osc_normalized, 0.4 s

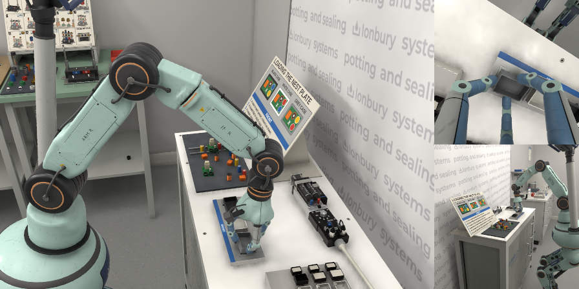R 417 -146 42, -16 -2 -99, 4 100 -3, 41, tips 0 -27 146, 26 14 146, -26 15 146. Base. Camera 185 -920 845, 17 83 -53, 98 -20 0

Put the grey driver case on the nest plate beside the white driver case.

[-0.002, -0.009, -0.016, 0.030, -0.140, 0.046, 0.62, 0.000, 0.000, 0.000, 0.000, 0.000, 0.000, 0.000, 0.000, 0.000, 0.000, 0.000, 0.000]
